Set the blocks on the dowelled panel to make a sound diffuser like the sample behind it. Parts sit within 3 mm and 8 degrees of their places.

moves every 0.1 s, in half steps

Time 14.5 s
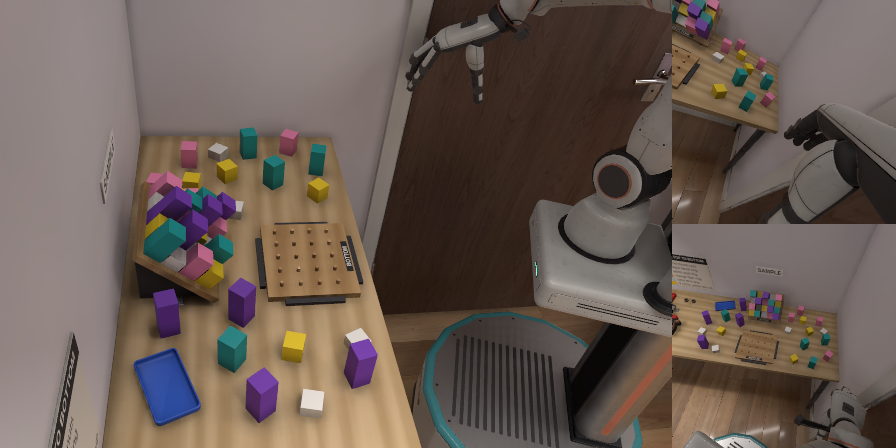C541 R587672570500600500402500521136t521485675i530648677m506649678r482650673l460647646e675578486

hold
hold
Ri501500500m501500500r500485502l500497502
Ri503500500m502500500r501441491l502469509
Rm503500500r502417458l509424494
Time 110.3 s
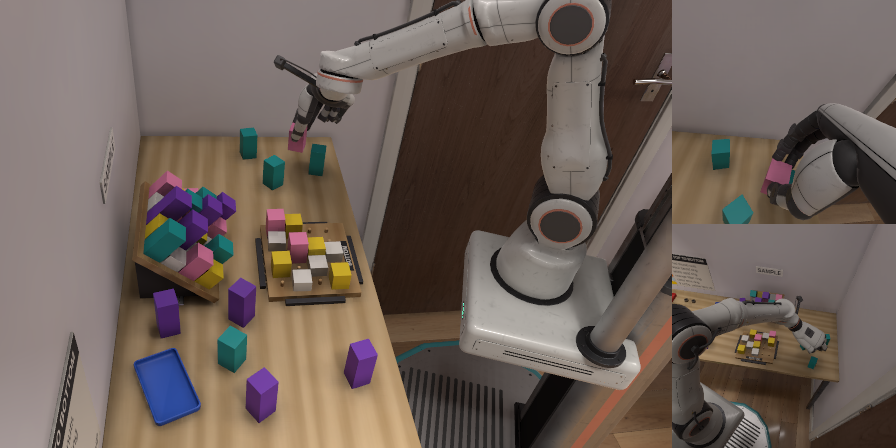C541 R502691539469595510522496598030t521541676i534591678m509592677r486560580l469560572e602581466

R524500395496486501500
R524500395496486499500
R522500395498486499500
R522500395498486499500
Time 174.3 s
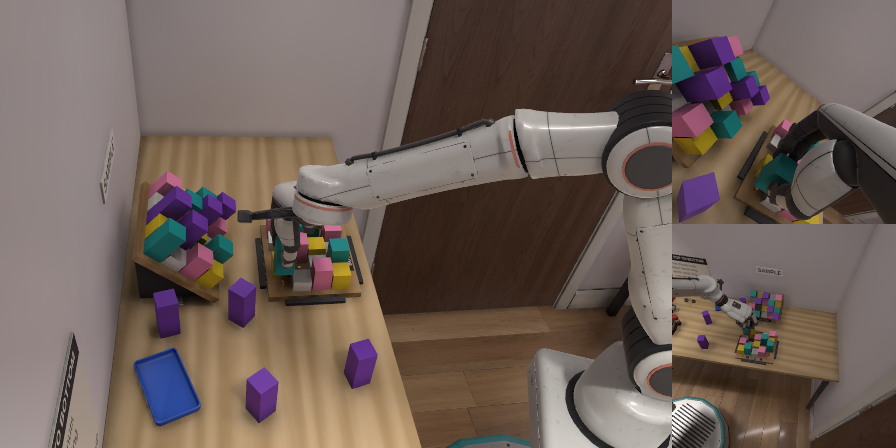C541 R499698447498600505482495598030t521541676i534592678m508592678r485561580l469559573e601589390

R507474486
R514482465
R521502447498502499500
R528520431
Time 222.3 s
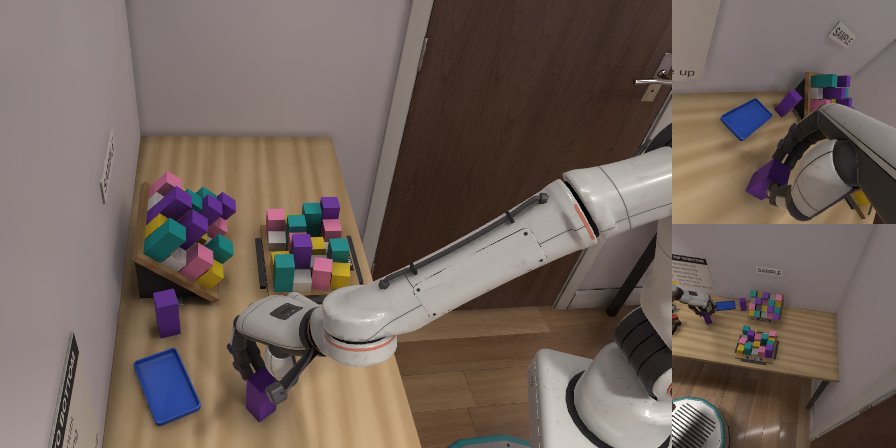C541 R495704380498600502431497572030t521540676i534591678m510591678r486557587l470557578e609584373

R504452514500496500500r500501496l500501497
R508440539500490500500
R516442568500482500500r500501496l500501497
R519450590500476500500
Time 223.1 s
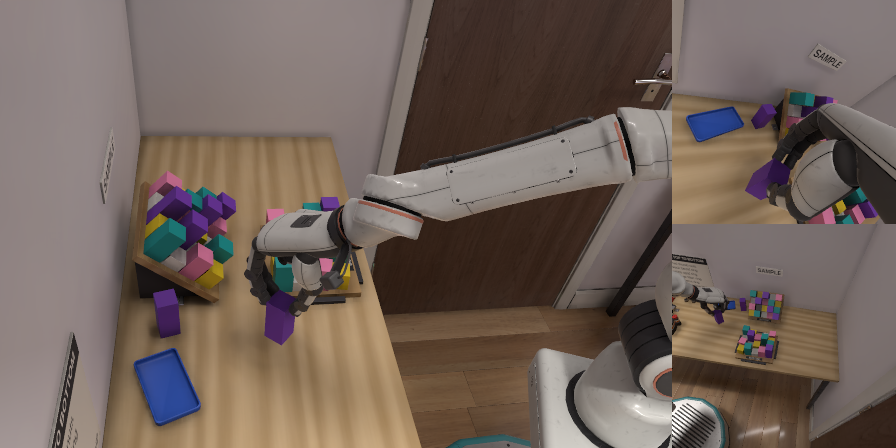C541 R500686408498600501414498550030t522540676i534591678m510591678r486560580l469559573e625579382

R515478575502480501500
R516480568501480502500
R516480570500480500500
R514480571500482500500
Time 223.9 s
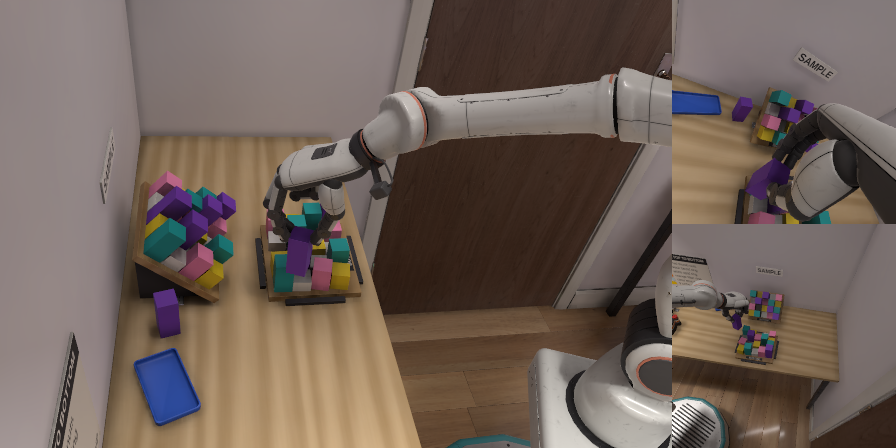C541 R506677440496600501402496522030t522540676i534591678m510591678r485560580l469560573e626580389

R518476593500474500500
R520474600500472500500
R521476604500470500500
R520484602500470500500
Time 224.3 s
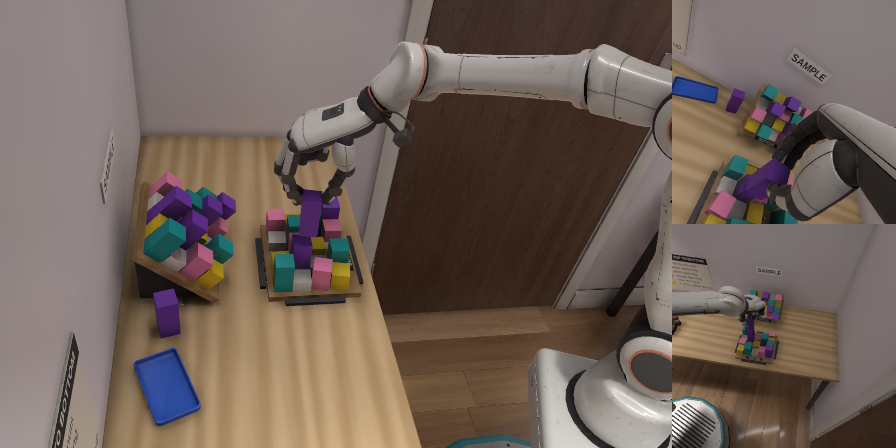C541 R509672461496600500400496501030t522540676i534591678m510591678r485560580l469560573e620583400

R518500593500474500500
R516516577502480499500
R510530545502488499500
R505532517
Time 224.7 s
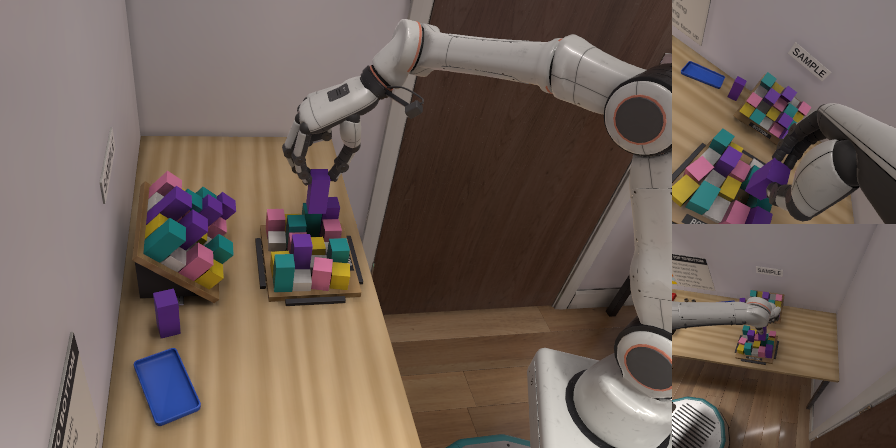C541 R512675478497600500401497485030t522540676i534591678m510591678r485560580l469560573e613590413

R502518501
hold
hold
R501498498500498500500
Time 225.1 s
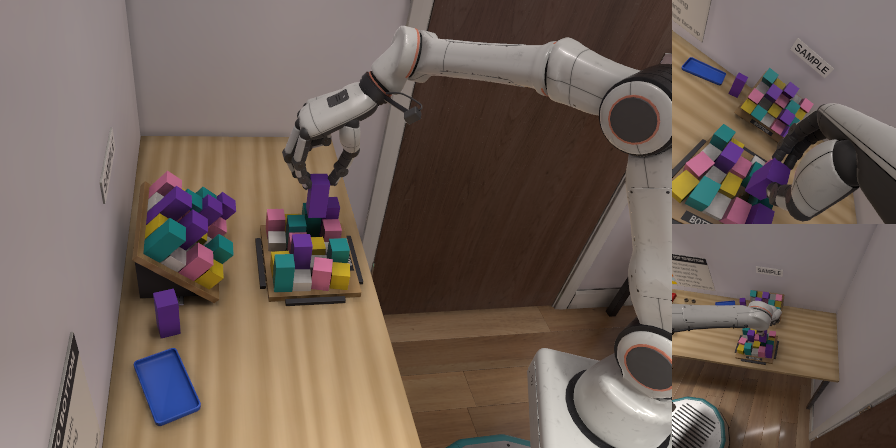C541 R513678478497600500401497485030t522540676i534591678m510591678r485560580l469560573e613590413

hold
hold
hold
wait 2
R503496495
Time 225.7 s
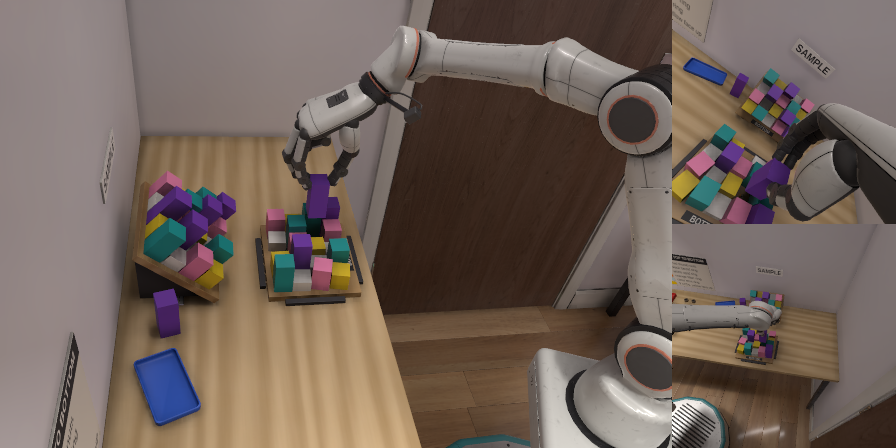C541 R512678478497600500401497484030t522540676i534591678m510591678r485560580l469560573e613590414

hold
R501498498
hold
hold
R503498497
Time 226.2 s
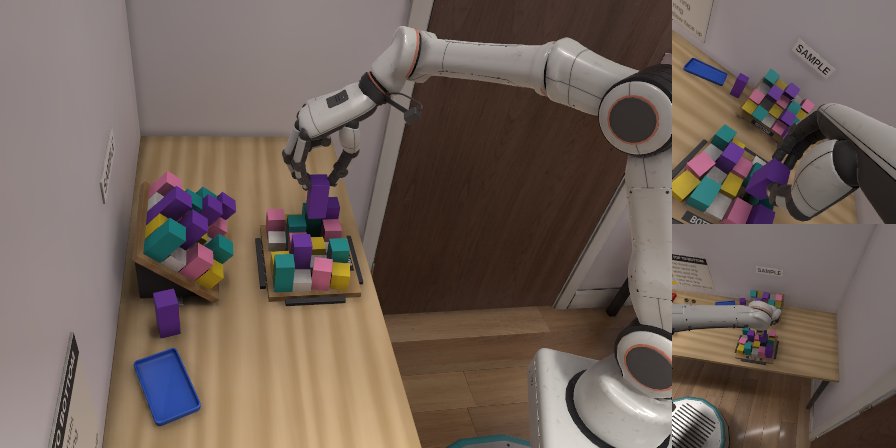C541 R512678478497600500401497484030t522540676i534591678m510591678r485560580l469560573e613590413

R508502498502500501500
R508510498
R504520499
R502524499
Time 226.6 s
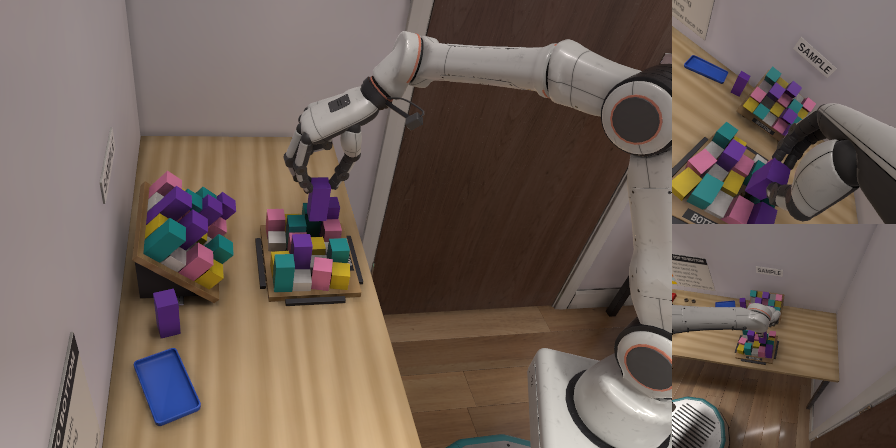C541 R513680478496600501401496484030t522540676i534591678m510591678r485560580l469560573e613590413

R502520499
R500514500
R498514499
R499516498t505533490i497484495r500501499
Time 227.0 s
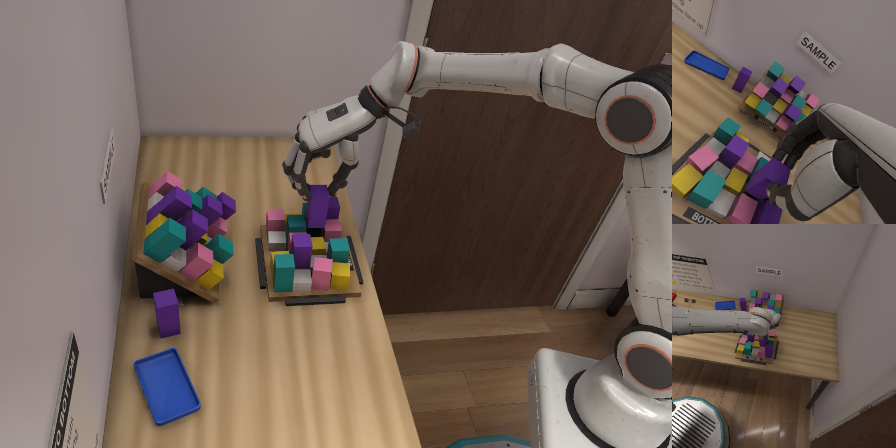C541 R513685478496600501401496484030t522540676i534591678m510591678r485560580l469560573e612591414

R502514499
R502514499
R502514499
R502516499
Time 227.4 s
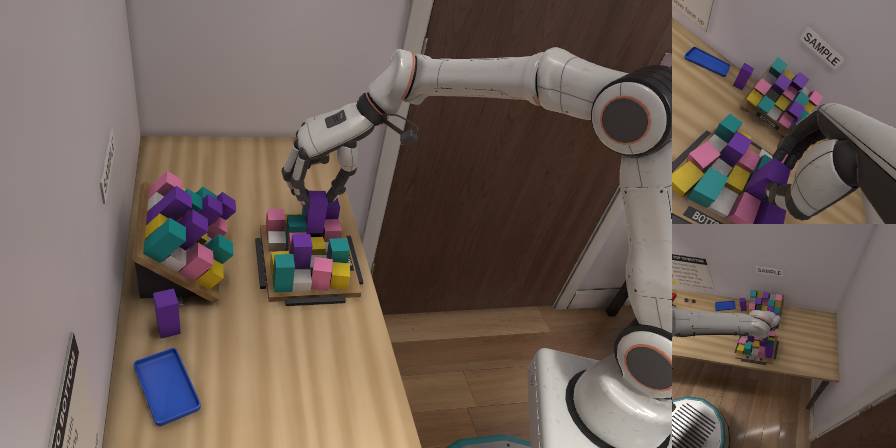C541 R513689478496600501401496484030t523540677i534591678m510590678r486561579l469560572e611592415

R502514499
R501522498
R503534497
R503536497
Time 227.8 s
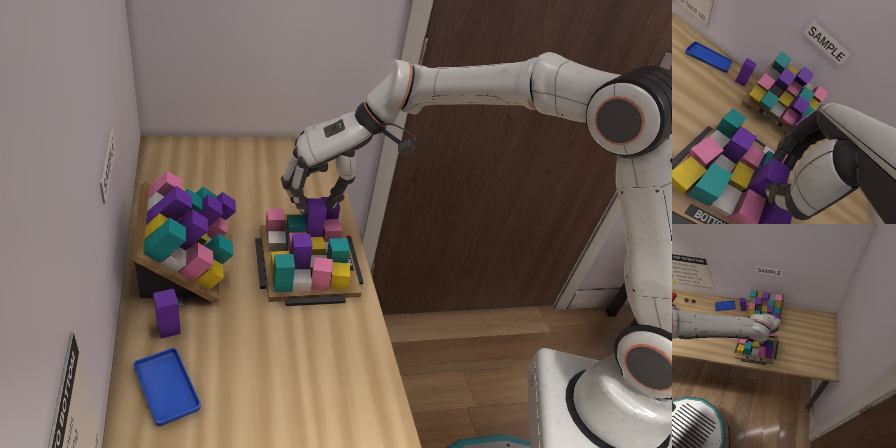C541 R513695478496600501401496484030t523540677i534591678m510590678r486561579l469560572e610593416

R503524497t503531490m498485494
R501516498t501515496i499492498m499493497
R502514499t501500500i500501500m501500500
R502508499t500499500m501501500
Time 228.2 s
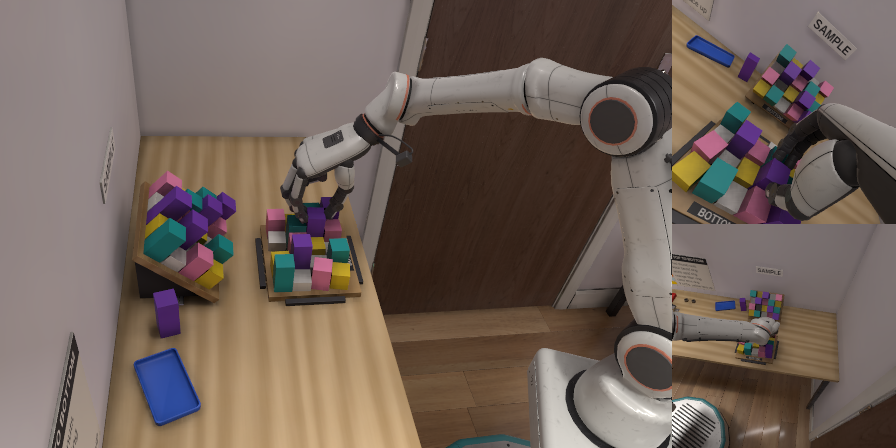C541 R513700478496600501401496484032t523538677i534592678m509591678r486561579l469560572e609594418

Rt500499500i500501500m500502500
R501498498i500501500m500501500
hold
Ri500501500
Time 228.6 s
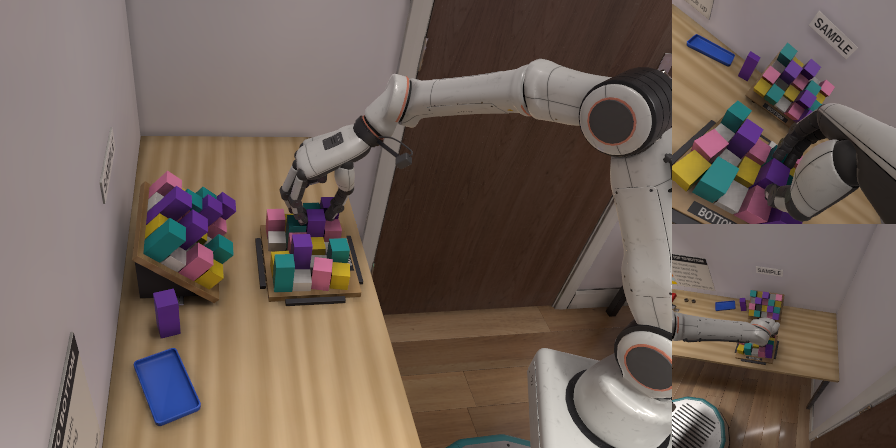C541 R513700478496600501401496484035t523537677i534593678m510593678r486561579l469560572e609594418

Rt499496500i500505500m500505500r500499502l500499502
Ri500506500r501495505l501497507
Rt499498500i500504500m499504500r500497508l501498505
Rt499501500i500501500m499501500r500499505l502497505
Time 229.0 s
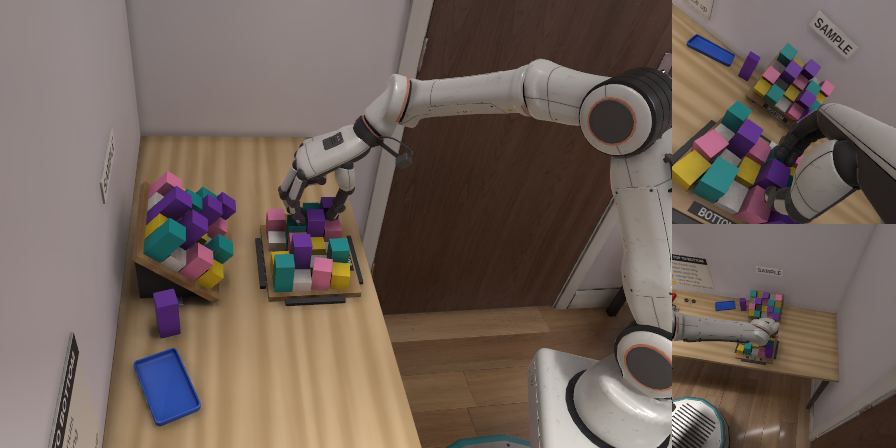C541 R513700478496600501401496484043t522534677i534599678m510598678r486557585l469557578e609594418

R502484499t499499500i500502500m499503500r500500503l501498504
R502464499r500500503l501498504
R496452485502500501500i500501500r500500503
R484456463504498501500r500500503l500500502
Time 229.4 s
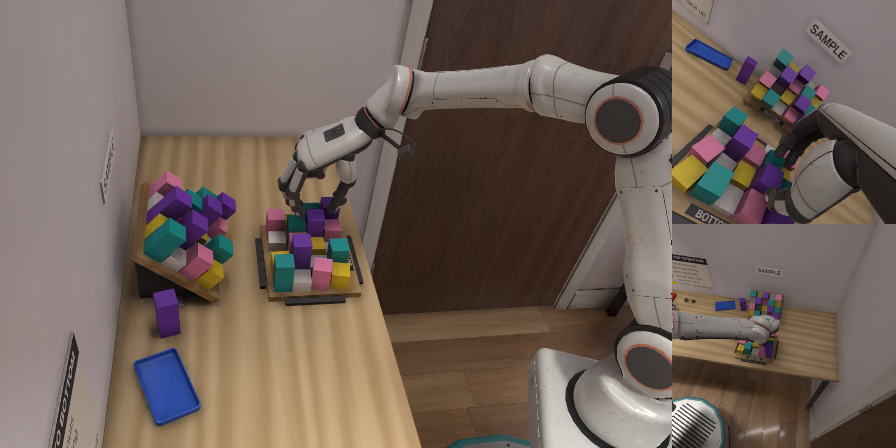C541 R512694477496600502401496484046t521533677i534600678m509600678r486557590l470554582e611592415

R469468438506494500500r500500503l500501502
R459480420508492500500r500500503
R450490412509492502500
R443496409509492502500
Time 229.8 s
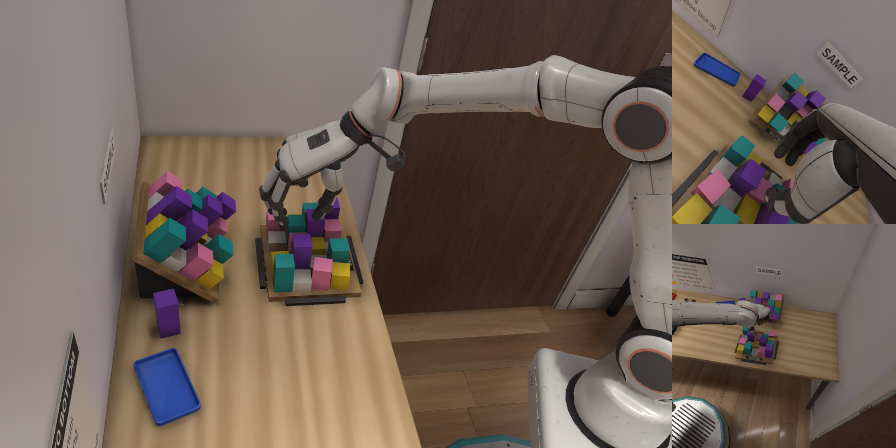C541 R503690462495600507402497479046t521533677i534600678m509601678r486557593l470555584e611588407

R440500412511490503500
R437500417511490503500
R434498420509492504500
R428500422509492504500
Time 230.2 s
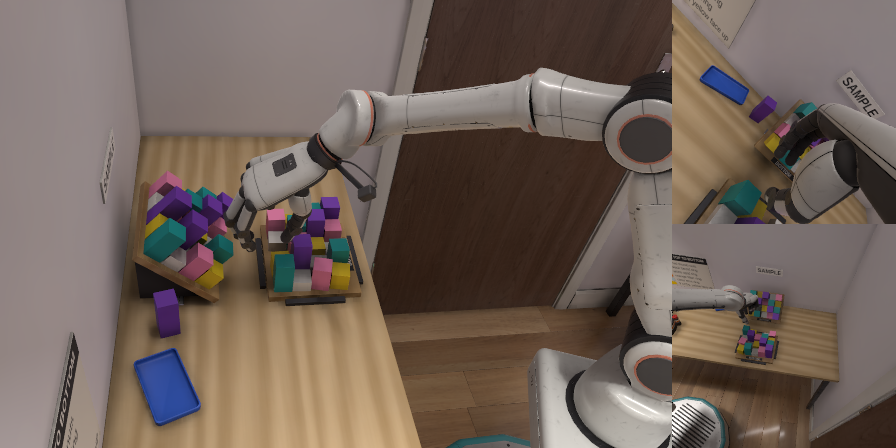C541 R489690444493599515404498472046t521533677i534600678m509601678r486557593l470555584e607588400

R427500426510490506500
R424500431510490506500
R421502436508490506500
R416504439508490506500
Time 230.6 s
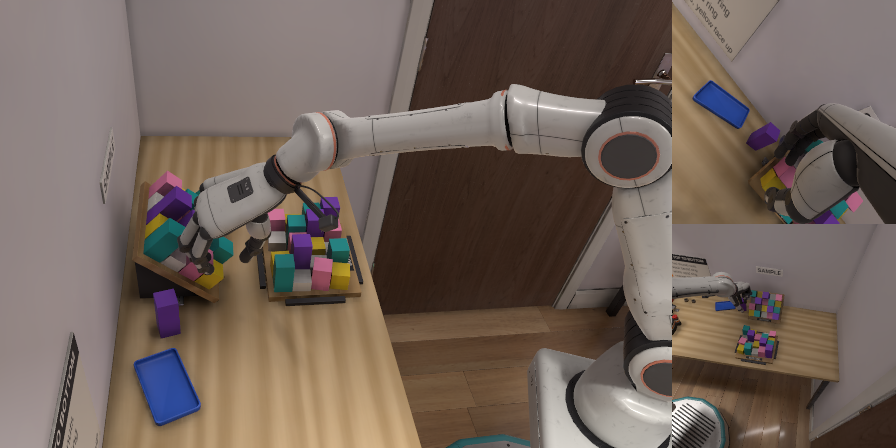C541 R472690429490597521406498465046t521533677i534600678m509601678r486557593l470555584e598592397

R418510445508492506500
R422516452508492506500
R439524464507494504500
R462528481
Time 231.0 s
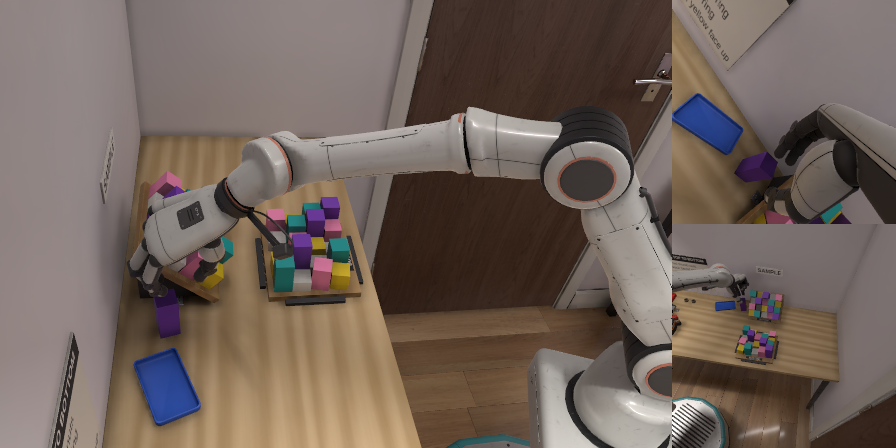C541 R455694418487595527408498460047t521533677i534600678m509601678r486557593l470555584e587599394

R483520492501498504500
R496508501
hold
hold
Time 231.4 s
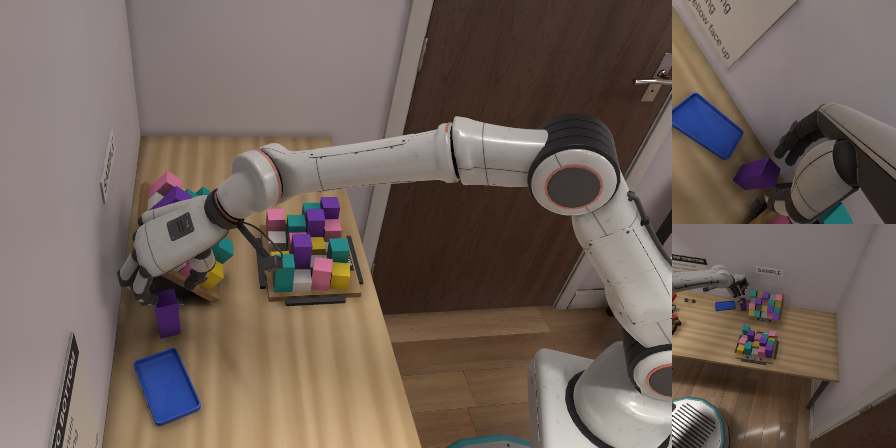C541 R452697417485595527409498459047t521533677i534600678m509601678r486557593l470555584e585601394

hold
hold
hold
R503498503
hold
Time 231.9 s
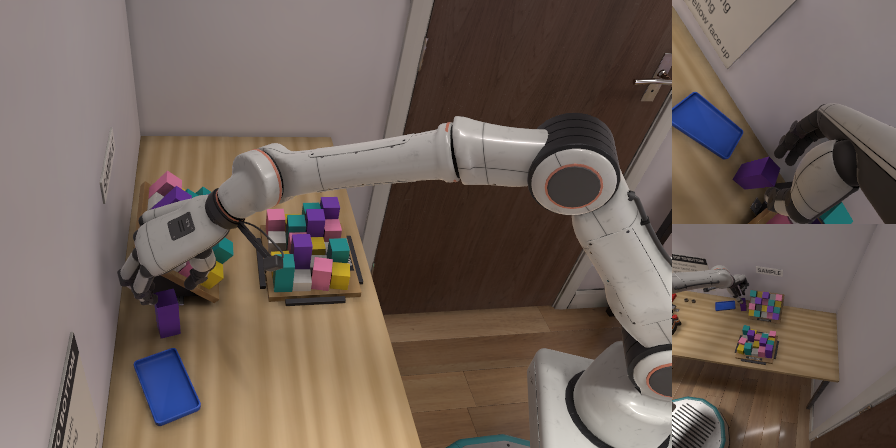C541 R452697418485595527409497459047t521533677i534600678m509601678r486557593l470555584e585601394

hold
R500500500
R491504498
R485512498
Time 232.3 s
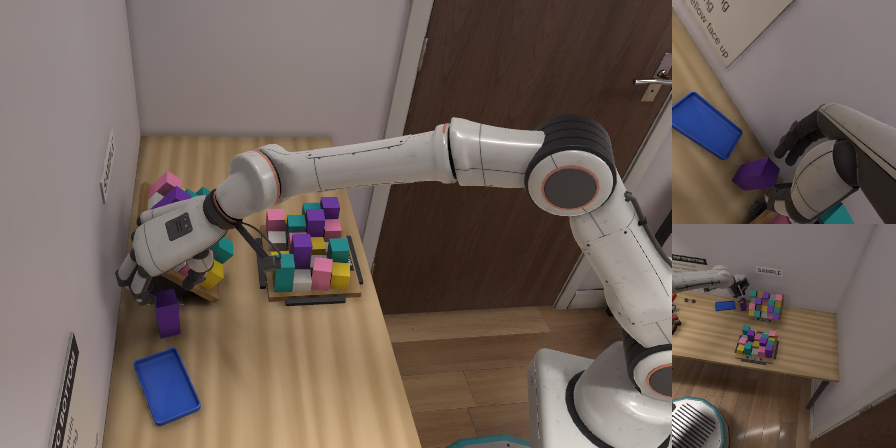C541 R451698417485595527409497459047t521533677i534600678m509601678r486557593l470555584e584602394

R489524497
R498530499
R502526499
R502522499t500503500i500497500m500497500
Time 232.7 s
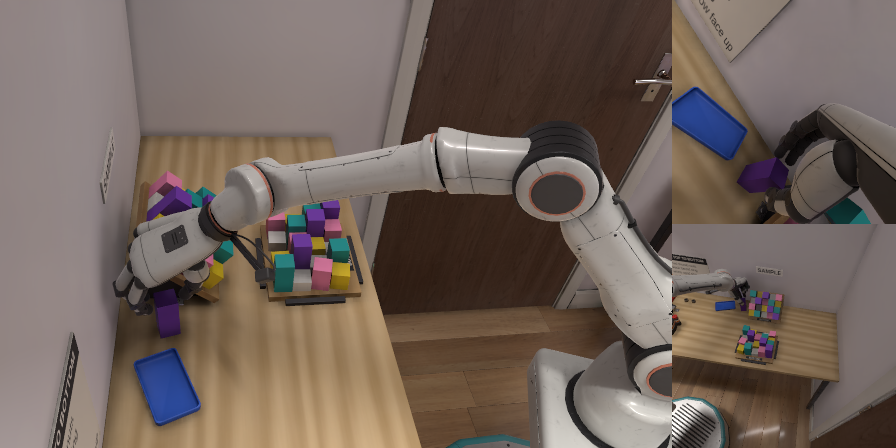C541 R450704417485595527409497459046t521533677i534600678m509601678r486557593l470555584e581604395

R502514499t500506500i500495500m500494500
R502508499i500495500
Rt500505500i500495500m500494500
Rt500504500i500495500m500494500
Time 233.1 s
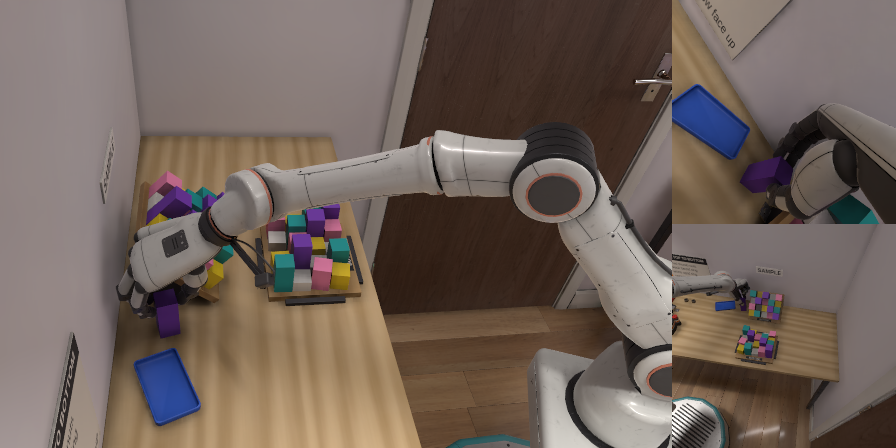C541 R450706417485595527409497459034t521538677i534594678m509593678r486557593l470555584e580605395

Rt500500499i500494500m500494500
Rt500507498i499497499m500497498
Rt502521494i498493497m500493496r500501497l500501497
Rt503534490i498488496m500488494r500500496l501501496
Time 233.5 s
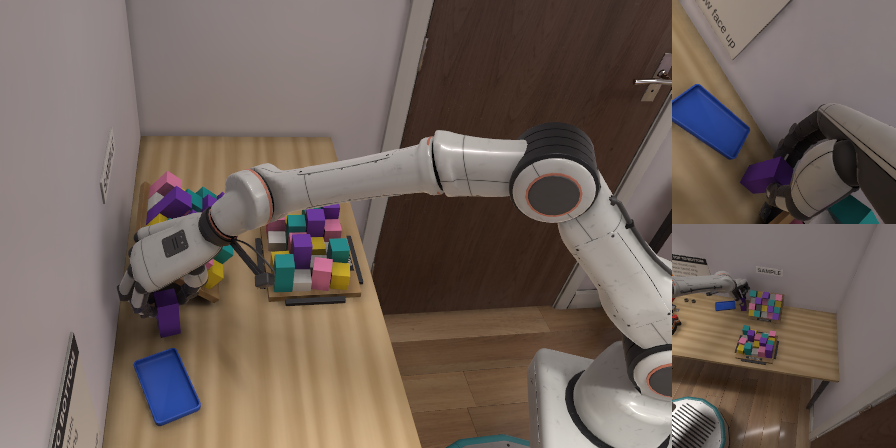C541 R450706417485595527409497459031t522540676i533592678m509592678r486557591l470556583e580605395

Rt503534489i498485495m499485494r500500496
R502494501i498484495r500500496l501501496
R502490501r500500496
R508474500r499501496l500501497
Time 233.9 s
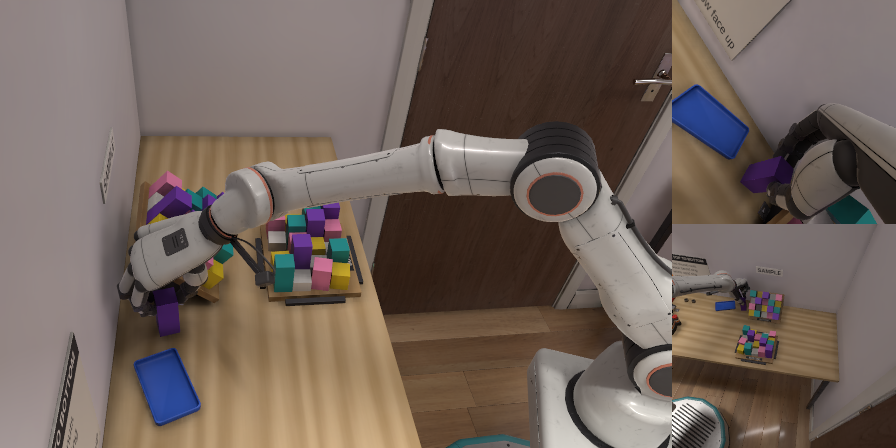C541 R450705417485595527409497459030t522541676i533592678m508592678r486557586l470557578e581605395

R519458501500502500500r499501496l500501497
R545448505500504500500
R569450511500506500500r500501496l500501497
R586452519500508500500
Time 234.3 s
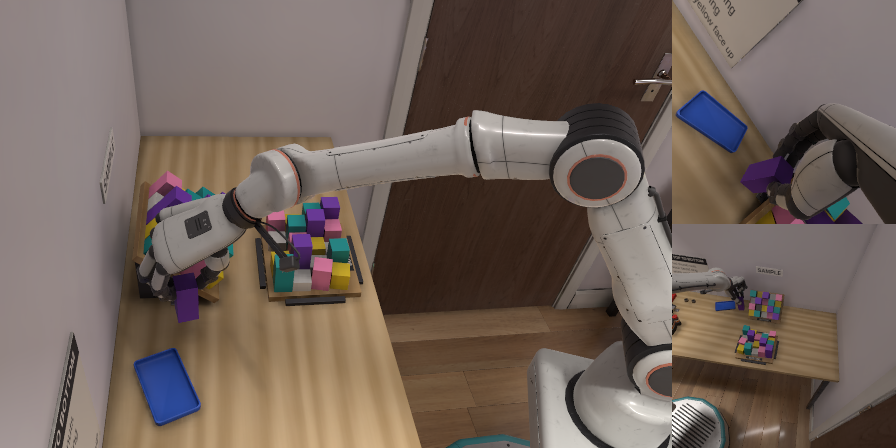C541 R461695419485595528407496462030t522541676i533592678m508592678r486558582l469559574e590597393

R592456528500508500500r500502497l500501497
R590460537499508498500
R586464546499510496500
R579464558499510496500r499502499
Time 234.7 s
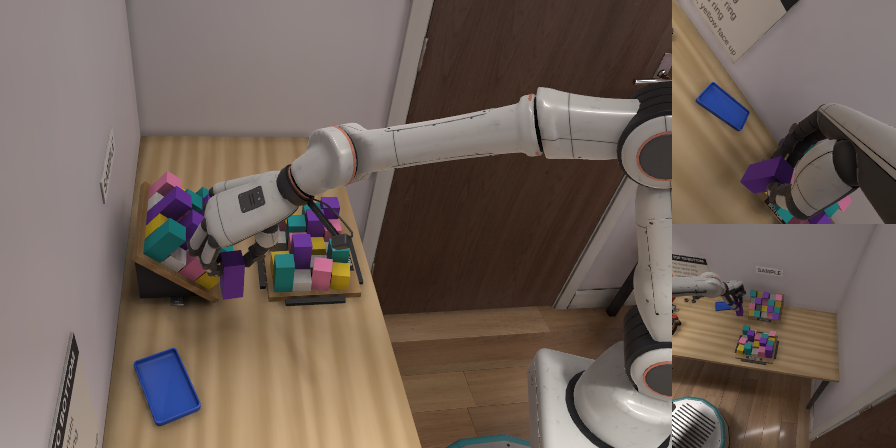C541 R480686427486595529405496469030t522541676i533592678m508592678r486560580l469560572e606586392

R571464568499510498500
R561464577499510498500
R551464584501510496500
R538468591501510496500
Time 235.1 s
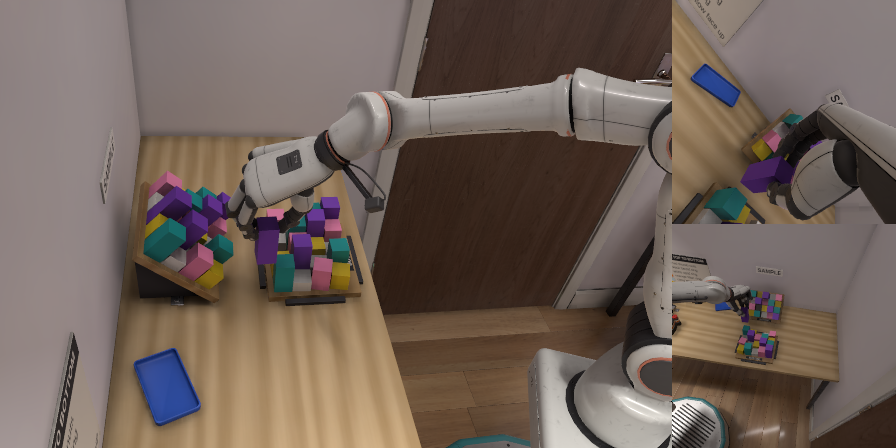C541 R492679444489595529403496475030t522541676i533592678m508592678r485561579l469560572e615583393

R529472598501510498500
R522486593501510498500
R515496581500508500500
R507512552
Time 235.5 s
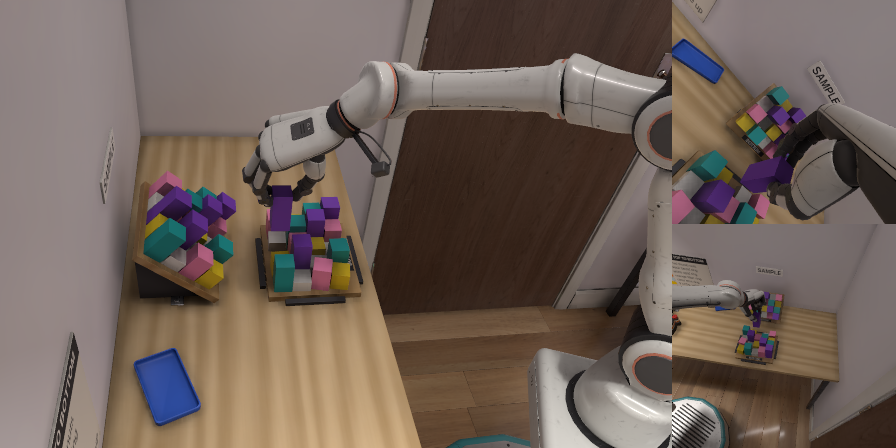C541 R496677463491595529402496481030t522541676i533592678m508592678r485561579l469560572e614584398

R503520526502502499500
R502516508
hold
hold
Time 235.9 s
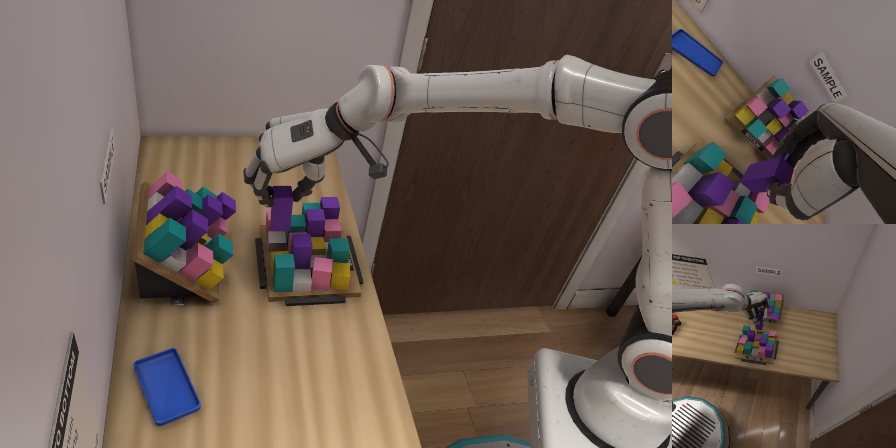C541 R496680465492595530402497482030t522541676i533592678m508592678r485561579l469560572e613585400

hold
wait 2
R501498498t502532489m500485494
R501498496
hold
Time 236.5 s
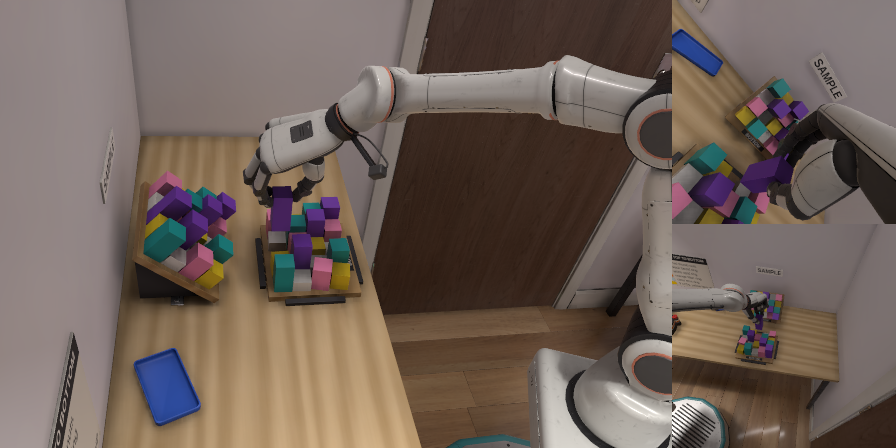C541 R496680465492595530402497482030t521541676i533592678m509592678r485561579l469560572e613585400

hold
hold
R505500503498500501500
R507506504498498501500
R507530502498498501500
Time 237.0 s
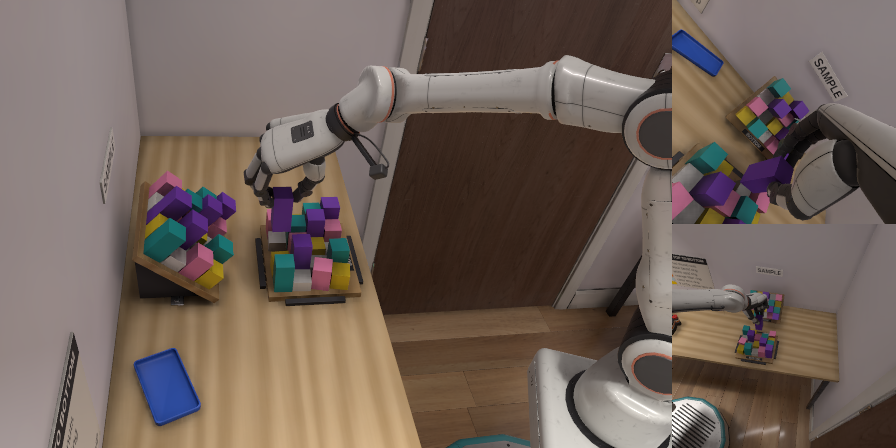C541 R496680465491595529402497481030t521541676i533592678m509592678r485561579l469560572e613586401

R504550499
R502544499
R502524499
R502520499501500502500
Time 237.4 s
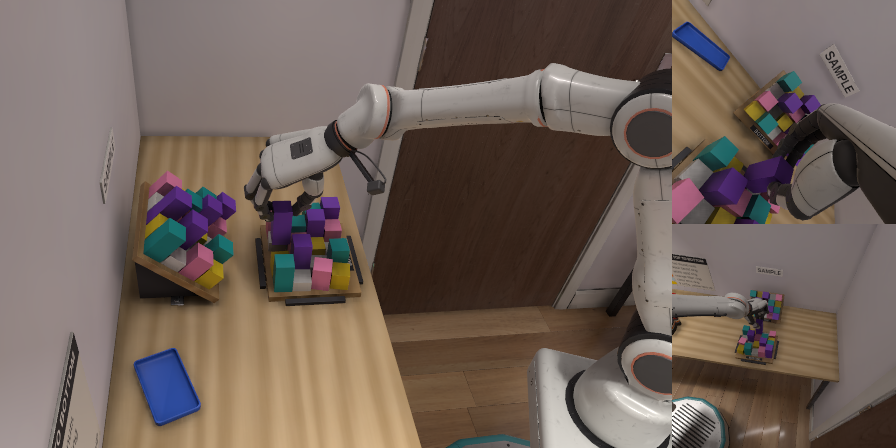C541 R496689465491595529402497481030t521541676i533592678m509592678r485561579l469560572e610587402

R501526498
R503526497
R503518495
R503514495
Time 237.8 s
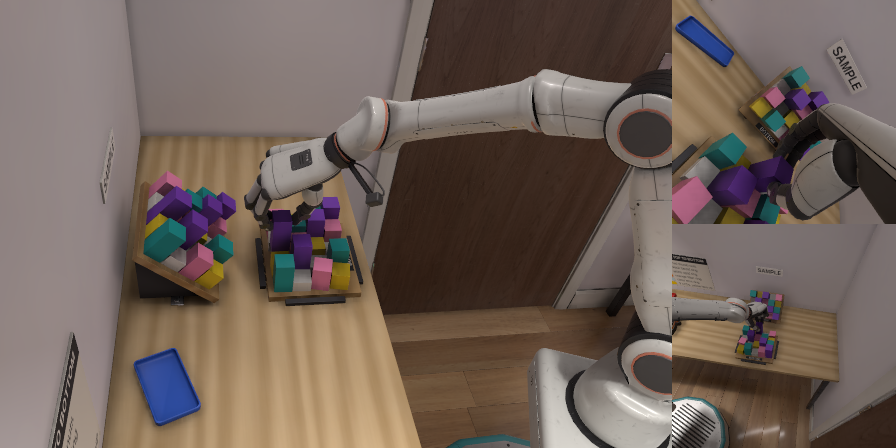C541 R496695465491595529402496481030t521541676i533592678m509592678r485561579l469560572e609588403

R501512498
R502514499
R502514499
R502514499
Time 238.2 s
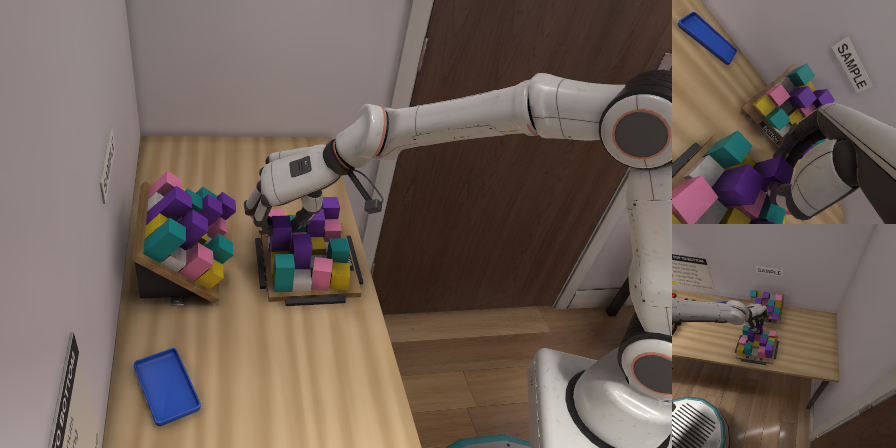C541 R496698464491595529402496481030t521541676i533592678m509592678r485561579l469560572e608589404

R502514499t501524493i499488497m499488496
R502514499t500508498i500496499m500496499
R502514499t500499500i500501500m500501500
R504508499
